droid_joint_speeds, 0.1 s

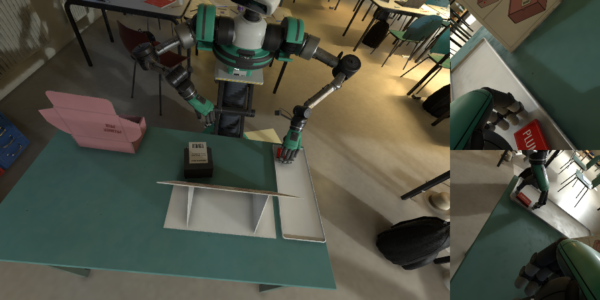R joints 55 58 -41 110 96 -78 -39, 456 -172 941, 1 0 -100, 17 98 0, 10, tips 15 34 125, 21 60 125, 4 59 125, -12 61 121, -28 62 109. L joints 83 69 -101 117 42 -44 55, 489 222 798, 0 0 -100, -97 24 0, 72, tips 15 -4 125, 21 -90 126, 4 -90 125, -13 -91 122, -27 -92 108. Torso joints 230. Base. Camera 1095 -153 1557, -62 9 -78, -1 99 13

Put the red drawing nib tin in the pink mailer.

[0.00, -0.01, 0.00, -0.01, 0.00, 0.00, -0.01, 0.90, 0.000, 0.000, 0.000, 0.000, 0.000, 0.000, 0.000, 0.000, 0.000, 0.000, 0.000, 0.000, 0.000, 0.000, 0.000, 0.01, -0.01, 0.00, -0.01, 0.02, -0.01, -0.02, 0.50, 0.000, -0.061, -0.005, 0.000, 0.031, 0.000, 0.000, 0.023, 0.000, 0.000, 0.000, 0.000, 0.000, 0.000, 0.000, 0.000, 0.000, 0.000, 0.00]
